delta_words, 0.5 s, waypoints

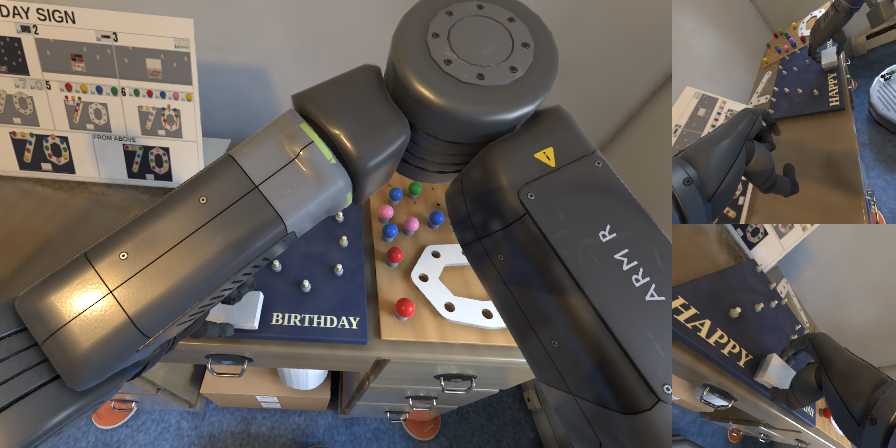R -111 356 160, 28 95 11, 2 -12 99, 39, tips 15 19 124, 23 73 126, 7 74 125, -10 42 56, -22 42 51. L -427 257 222, 0 100 0, -88 0 -48, 31, tips 16 -15 107, 16 -79 107, 6 -44 74, -10 -40 66, -22 -39 59. Base. Head -15 33. Camera 411, 6 75 66, 100 -8 0

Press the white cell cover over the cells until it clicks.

R right 4 down 4 away 4 tipnear 2 tipleft 2 close 15t504536488i498481496m499482494r500499501l500500500 L right 1 down 1 away 1 tipaway 0 open 1t500500500i500500500m500500500r500500501l500500501 B500500500 E500500
